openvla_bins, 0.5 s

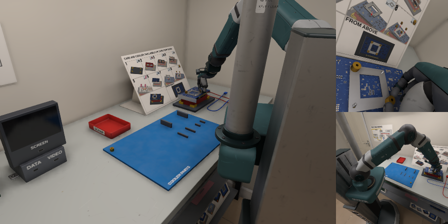R 181 -105 1190, -2 90 43, -21 -42 88, 5, tips 19 32 106, 18 61 108, 6 44 69. Base. Camera 478, 2 -90 -43

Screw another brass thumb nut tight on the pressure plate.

128 128 128 128 128 128 5 119 131 128 136 124 128 128 128 128 128 128 128
